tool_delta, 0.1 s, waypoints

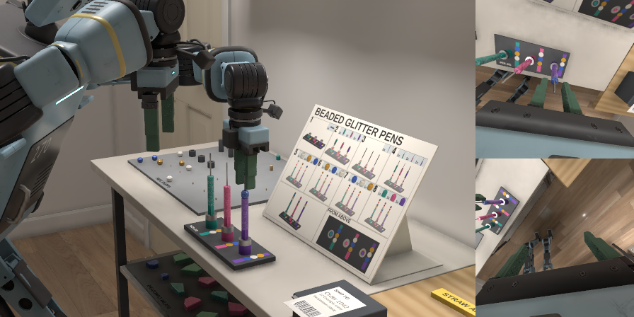R -132 321 1177, 0 100 0, -11 0 -99, 110. L 15 477 1388, 0 100 0, 48 0 -88, 28. Base. Camera 1454, 0 30 96, 100 0 0

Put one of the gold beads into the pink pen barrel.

R500499500500500500500 L500500450500500501500 B499500500
